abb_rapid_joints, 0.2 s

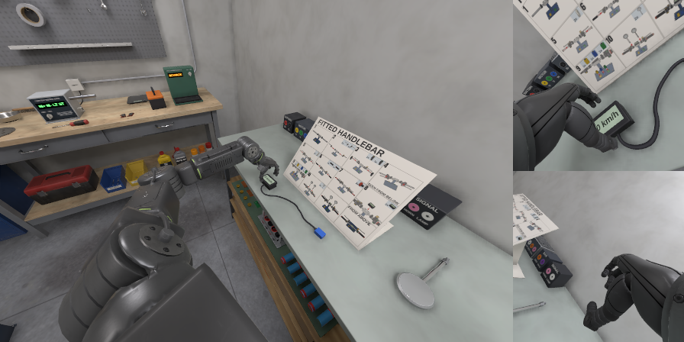R joints 19 102 -28 136 3 -25 95, 491 -290 241, 62 16 -77, 74 19 64, 31, tips 12 9 91, 13 69 91, 5 36 62, -8 34 55, -18 32 50. L joints 35 63 -34 87 68 -56 0, 562 409 46, -1 0 -100, -98 21 1, 66, tips 13 0 104, 20 -79 105, 5 -78 105, -8 -34 56, -18 -33 50. Torso joints 731. Base. Head 43 40. Camera 115 59 551, 56 53 -64, 69 -73 0
T_ROB_R: MoveAbsJ [19.0,101.6,-28.2,135.8,3.0,-25.5,94.9], vmax, fine, tool0;
T_ROB_R: g_MoveTo 31.5;
T_ROB_R: Set_thumb [12.4,8.8,91.3];
T_ROB_R: Set_index [12.7,69.4,91.3];
T_ROB_R: Set_middle [5.1,36.4,61.8];
T_ROB_R: Set_ring [-8.4,33.9,55.4];
T_ROB_R: Set_little [-18.1,32.4,49.9];
T_ROB_L: MoveAbsJ [35.3,63.0,-34.0,87.1,68.3,-56.2,-0.4], vmax, fine, tool0;
T_ROB_L: g_MoveTo 65.6;
T_ROB_L: Set_thumb [12.7,-0.2,104.5];
T_ROB_L: Set_index [19.7,-78.5,105.4];
T_ROB_L: Set_middle [5.2,-78.2,105.2];
T_ROB_L: Set_ring [-8.2,-33.7,55.6];
T_ROB_L: Set_little [-18.1,-32.8,50.2];
Set_torso [731.0];
Set_base [0.0,0.0,0.0];
Set_head [43.4,39.8];

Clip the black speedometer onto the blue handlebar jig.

T_ROB_R: MoveAbsJ [19.1,101.6,-28.2,135.8,3.0,-25.5,95.0], vmax, fine, tool0;
T_ROB_R: g_MoveTo 31.4;
T_ROB_R: Set_thumb [12.5,8.8,91.3];
T_ROB_R: Set_index [12.7,69.6,91.4];
T_ROB_R: Set_middle [5.1,36.4,61.9];
T_ROB_R: Set_little [-17.7,32.5,49.4];
T_ROB_L: MoveAbsJ [33.5,61.9,-34.5,85.8,67.4,-53.7,-0.9], vmax, fine, tool0;
T_ROB_L: Set_thumb [12.7,0.1,104.4];
T_ROB_L: Set_index [19.6,-78.5,105.4];
T_ROB_L: Set_middle [5.2,-78.4,105.2];
T_ROB_L: Set_ring [-8.2,-33.7,55.7];
T_ROB_L: Set_little [-17.9,-32.8,50.3];
Set_base [-0.1,-0.1,0.0];
